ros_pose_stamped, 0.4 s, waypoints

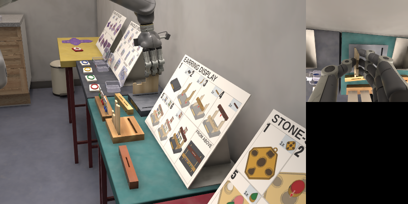R 765 237 938, 12 -11 -99, -16 -98 9, 1, tips 0 -14 176, 30 11 178, 0 11 178, -30 12 178. Base. Camera 127 -923 1338, 45 81 -38, 88 -47 4
pose: {position: {x: 0.7651, y: 0.2368, z: 0.9378}, orientation: {x: 0.994, y: -0.080, z: 0.063, w: 0.049}}
gripper: {position: 0.0015}
thumb: {thumb_x: 0.0000, thumb_y: -0.0136, thumb_z: 0.1756}
index: {index_x: 0.0303, index_y: 0.0110, index_z: 0.1777}
middle: {middle_x: 0.0000, middle_y: 0.0111, middle_z: 0.1777}
ring: {ring_x: -0.0303, ring_y: 0.0115, ring_z: 0.1777}
base: {forward: 0.0000, left: 0.0000, turn_left: 0.000}

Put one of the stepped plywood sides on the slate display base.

pose: {position: {x: 0.7651, y: 0.2369, z: 0.9276}, orientation: {x: 0.993, y: -0.082, z: 0.061, w: 0.053}}
gripper: {position: 0.0004}
thumb: {thumb_x: 0.0000, thumb_y: -0.0044, thumb_z: 0.1718}
index: {index_x: 0.0303, index_y: 0.0075, index_z: 0.1767}
middle: {middle_x: 0.0000, middle_y: 0.0063, middle_z: 0.1758}
ring: {ring_x: -0.0303, ring_y: 0.0080, ring_z: 0.1767}
